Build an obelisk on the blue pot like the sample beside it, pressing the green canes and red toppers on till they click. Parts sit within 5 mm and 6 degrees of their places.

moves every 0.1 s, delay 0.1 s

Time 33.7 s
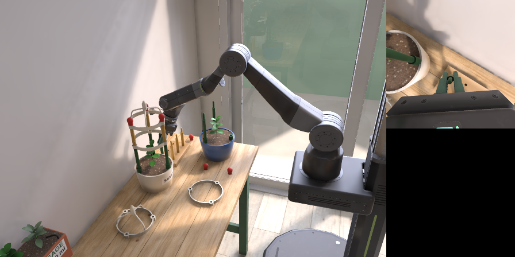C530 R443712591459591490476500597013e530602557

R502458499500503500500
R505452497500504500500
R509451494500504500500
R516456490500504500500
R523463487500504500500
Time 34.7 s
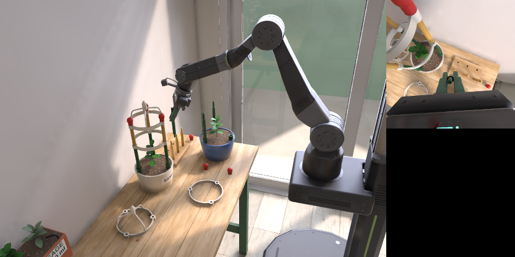C530 R464675581457590497492500600013e559574544

R550489490500509500500
R551488493500510500500
R551489496500510500500
R551490499500511499500
R551492502500512499500
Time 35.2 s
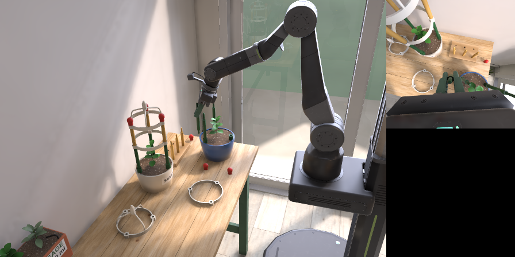C530 R492669577457590505510500599013e583563536

R550497507500513500500
R548502513500514500500
R543510521500515499500
R535517525500515499500
R524523524500512500500
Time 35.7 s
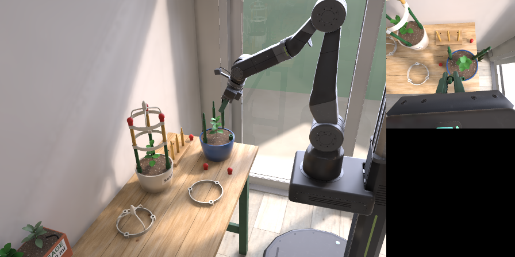C530 R519669584460590515535500594013e601559531

R515524519501509500500
R507521511501505499500
R502515504500502500500
R501508501500501500500
hold
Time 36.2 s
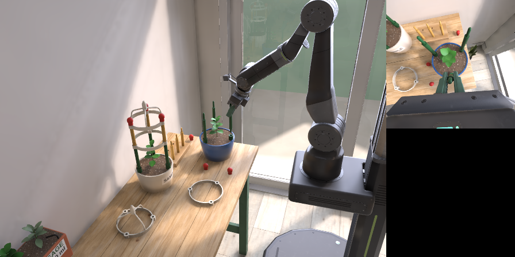C530 R526681592463590521549500587013e594561536

hold
hold
R500503500
R501506500
R501507500
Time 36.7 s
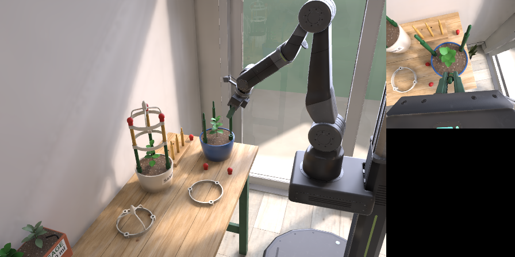C530 R526682593463591521549500587013e593561536

R500508500
R500510500
R501511500
R501511499
R501512499
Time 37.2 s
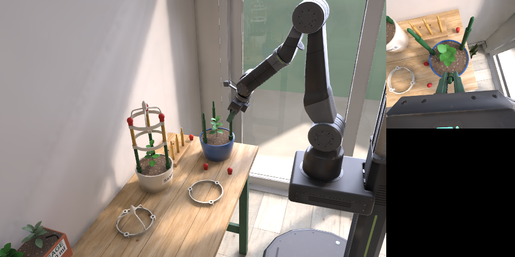C530 R526688593463590521549500587013e589562539

R501512500
R501516500
hold
R501515499
R501507499
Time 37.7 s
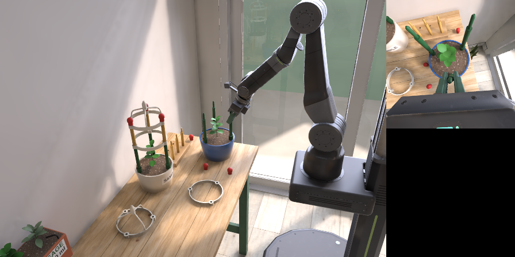C530 R526689593461590522549500587014e587562540

R501500499
R502498499
hold
hold
R501499499500500500500
hold
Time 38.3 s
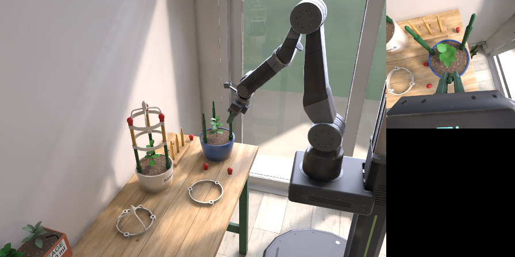C530 R526689593462590521549500587013e588562540

hold
hold
R501499499500500500529
hold
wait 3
R500500500
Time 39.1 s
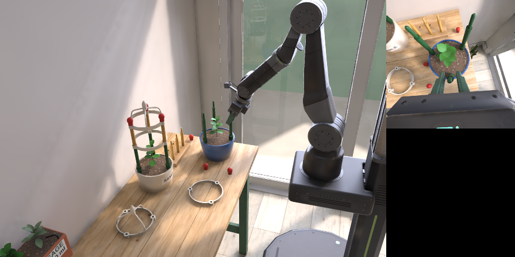C530 R526689593462590522549500587039e588562540

hold
hold
hold
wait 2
R500500499500500499500
hold
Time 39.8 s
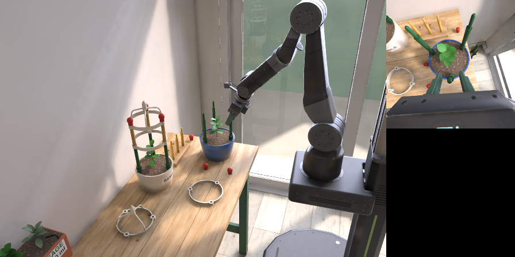C530 R526689593462590521549500587042e587562540

hold
hold
R503489499499500500500
R507479496499499500500
R517477488500498500500
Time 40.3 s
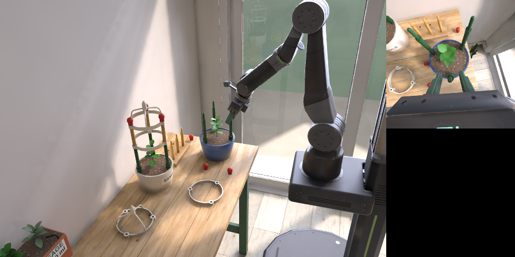C530 R527686592463591521549500587042e589562539

R525482481500497499500
R522490475500495499500
R514499472499492499500
R501508472499489498500
R488515473499488498500
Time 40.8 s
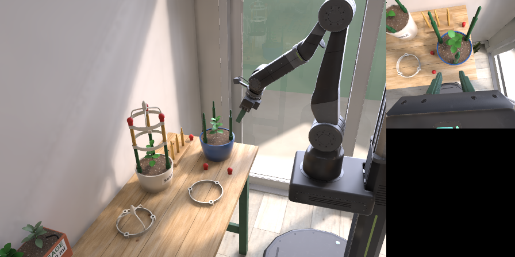C530 R537680580462591516539500592042e606559529

R475522473499486498500
R467526473499484498500
R463528475499483498500
R462528477499484497500
R462528478499485497500
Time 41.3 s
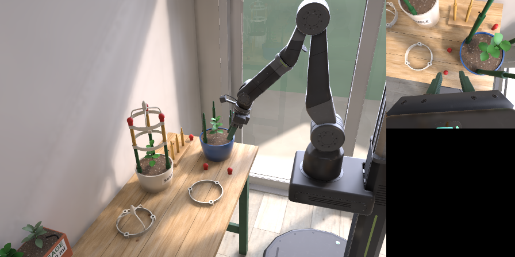C530 R521693566464593505511500599042e589561533

R462528478499486498500
R463528479500487499500
R464528479500488498500
R465529479500489498500
R468530480500491499500
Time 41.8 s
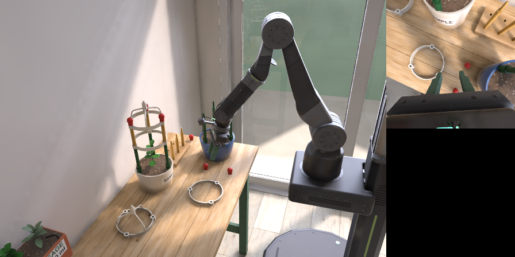C530 R500710553468595496486500599042e561571534

R476528483500493500500
R484525488500494500500
R491520493
R497515497500499500500
R500507499
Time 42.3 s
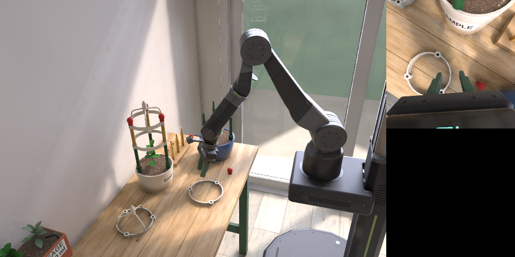C530 R490724546470595493475500597042e543583532

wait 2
R501499500
hold
R501504500
R501511500
R500517500
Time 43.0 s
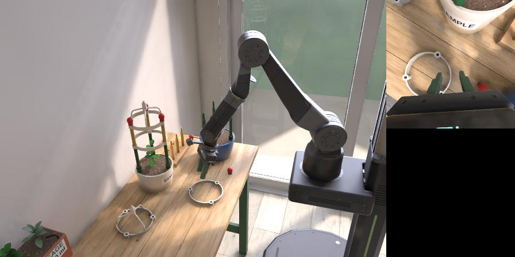C530 R490726546470595493475500597042e541585532

R500518500
R501515500
R501511499
R501507500
hold
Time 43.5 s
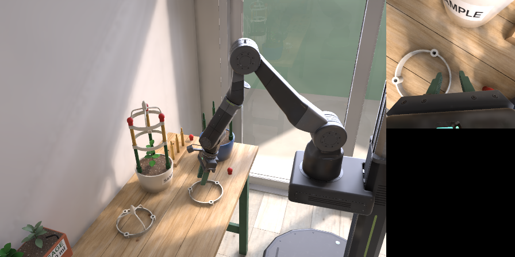C530 R490735546470595493475500597042e535591533

R501500500
hold
hold
R501499500500499500460
R501499500500499500460
R501499500500500500460
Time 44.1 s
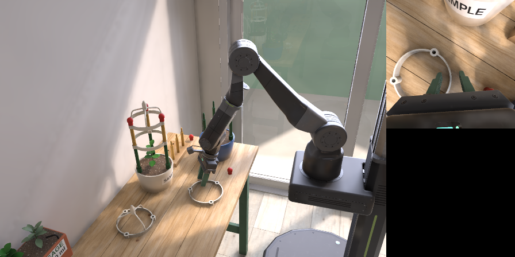C530 R490736546470595492475500597042e534592533

R501499500500500500468
hold
hold
R501494501
R502485502500501500500
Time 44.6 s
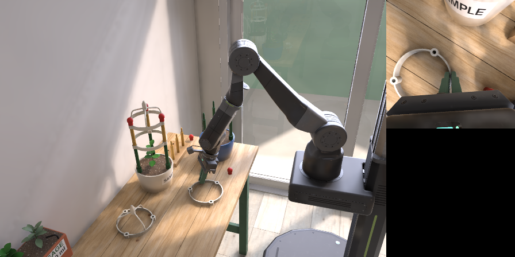C530 R490735546471595493474500597005e534592533

R506474505500504500500
R511464510500506500500
R515458514500508500500
R518455518500511500500
R520455520500513500500
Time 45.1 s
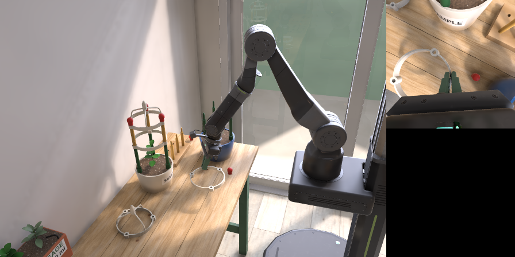C530 R495717551470595496485500599005e547580533

R520455521500515500500
R520456522500516500500
R520456523500517500500
R520456524500517500500
R519457524500517500500
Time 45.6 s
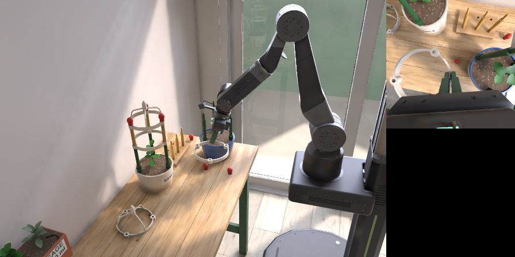C530 R506693564470595504515500599005e573566534

R518459525500518500500
R517461526500518500500
R517464528501518500500
R517467530501518499500
R517472533500518499500
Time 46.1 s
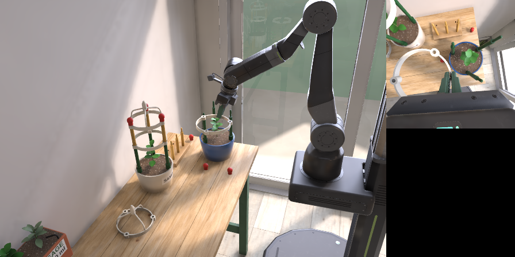C530 R515671579473595515548500588005e594560532

R516478536500518500500
R515486539500517500500
R515493542501517500500
R513501540501516500500
R511510534501513500500
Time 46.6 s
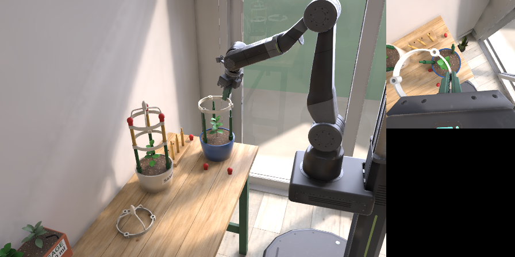C530 R523662600480595523574500567005e596560534

R508515524501508500500
R504515512500504500500
R502511504500502500500
hold
hold
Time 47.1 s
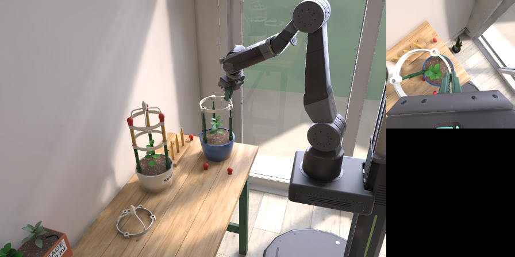C530 R526669610483595525582500558005e590562540

hold
R500500499
hold
R500502499
R500505499
R500507499500499499500
R500508499
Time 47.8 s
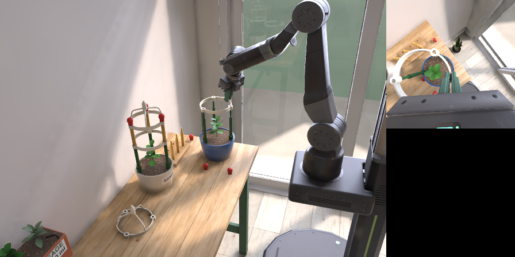C530 R526670610482595525582500558005e589562541

R501509499500500500500
R501510500
R501511500
R500511499
R500510499
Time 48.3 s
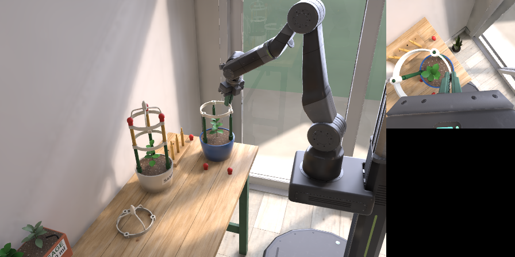C530 R526676610483595525581499558005e586563543

R501509499
R501506499
hold
hold
hold
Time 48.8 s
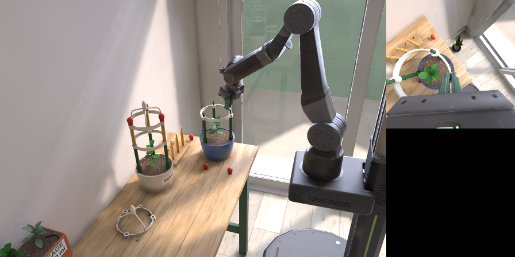C530 R526680609483595525581499558005e584564544

R500500500500500500538
hold
hold
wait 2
R501499499
hold
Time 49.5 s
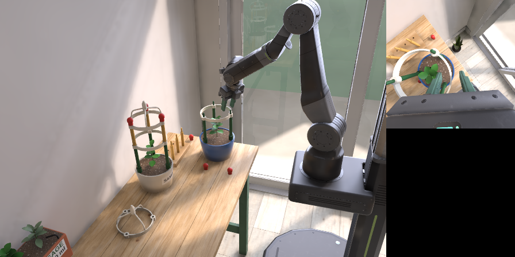C530 R526680610483595525581499558043e584564544

hold
hold
R500489500
R499477500
R495472500
R488472501500499500500
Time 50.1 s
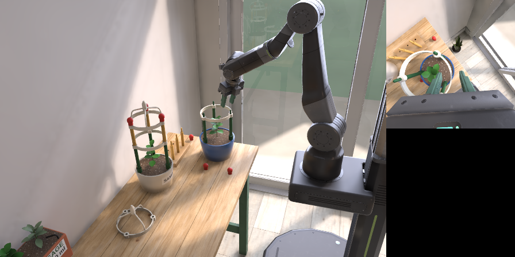C530 R525674610483595525581499558043e586563543

R476478504500498500500
R465487506500498500500
R456497506500497500500
R452504506499497500500
R452510506499498500500
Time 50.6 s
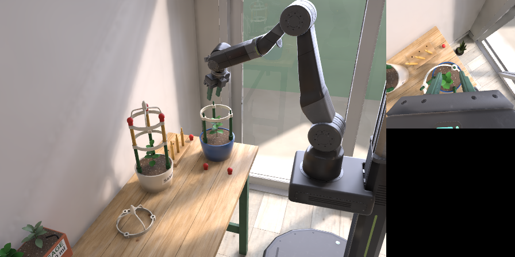C530 R507666612482595524579499562043e580565544

R453515506
R455518505500499500500
R457521504
R460526504500499501500
R463530503
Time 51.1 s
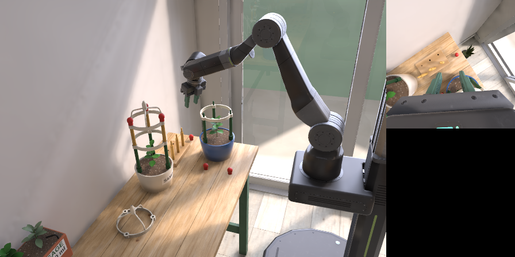C530 R481677615483596523578499563043e559576552

R471535502
R479539501500500500500
R489536499
R495531499
R500522499500500501500
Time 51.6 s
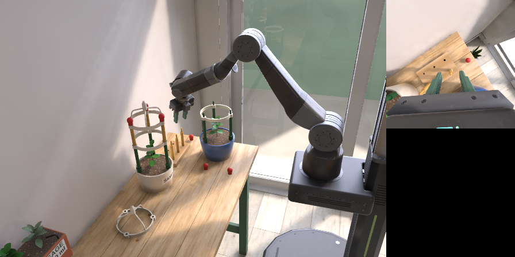C530 R469697615483596522577499563043e543589557

R502516499
R502507499
hold
hold
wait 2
R501512499
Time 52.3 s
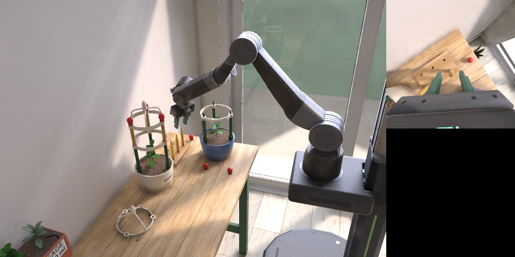C530 R469703615482596522577500563043e540592558

R501524499
R500529499
R501528500
R501523500
R501515499
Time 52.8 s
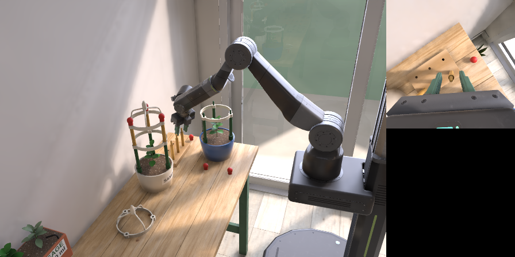C530 R469715615482596522577500563043e535598560

R501506499
hold
hold
hold
R501500499500501500460
R501500499500501500460
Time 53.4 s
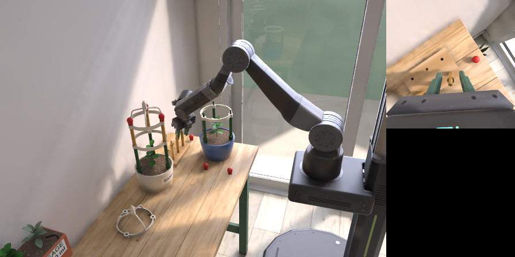C530 R469719615482596522577500563043e533600561

R501499499500500500460
hold
R501499500
R500499500500500500474
hold
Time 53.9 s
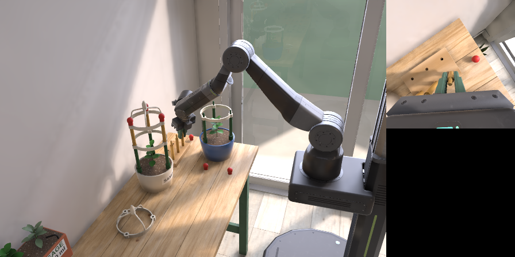C530 R469719615482596522578500563014e533600560

hold
R501494500
R501485500
R497473500500499500500
R490462500500497500500
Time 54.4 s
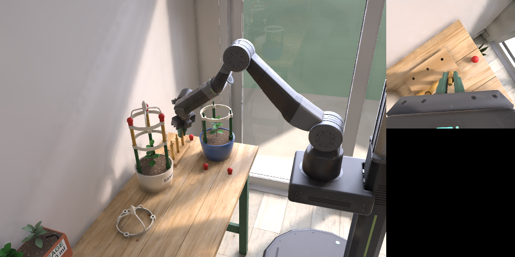C530 R469716615482596522578500563014e534599560

R486454500500495500500
R485450501500494500500
R492448502500493500500
R503447502500492500500
R515448502500493500500
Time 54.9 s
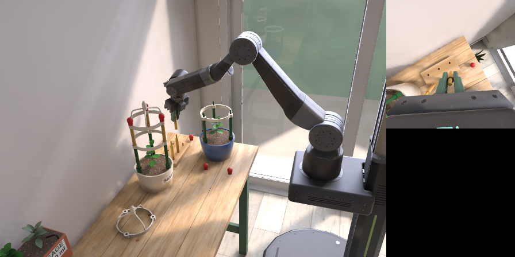C530 R462691615480596520571500570014e541591557

R524452501500493500500
R531456501500493500500
R535458501500494500500
R539462500500495500500
R543467500500495500500
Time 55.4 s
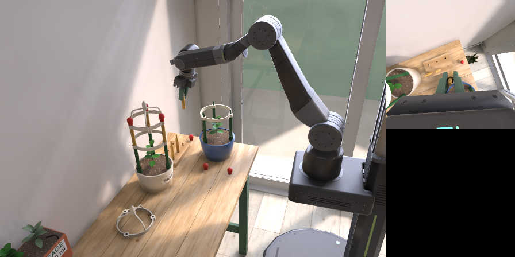C530 R476665617477596518561500579014e558577553

R547473500
R549481499500498500500
R546491498
R540502499500500499500
R528510499500501499500
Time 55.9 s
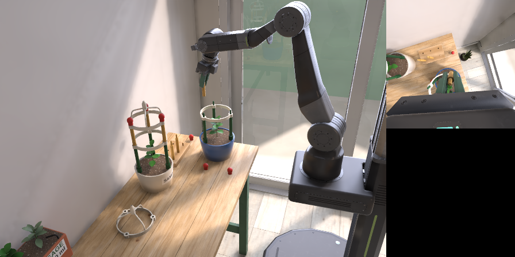C530 R501653617476596516557500583014e579566547

R515513499
R506511499
hold
hold
hold
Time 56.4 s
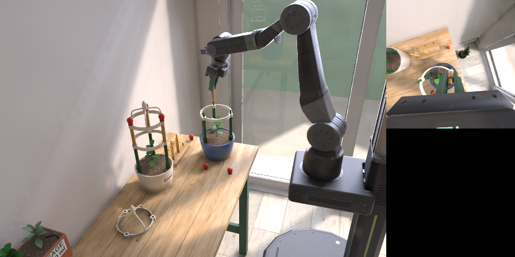C530 R509658617477596516557500582014e582565547

hold
R501502499
R501505499
R501507499
R501508499
R501508499
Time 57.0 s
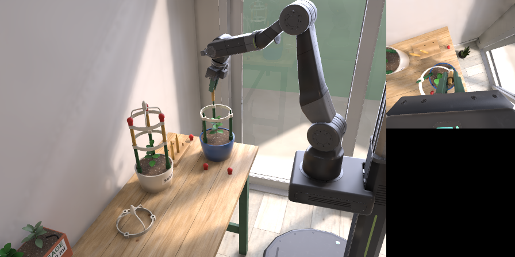C530 R509660617477596516557500582014e581565547

R501508499
R501509500
R500508500
R500504499
hold
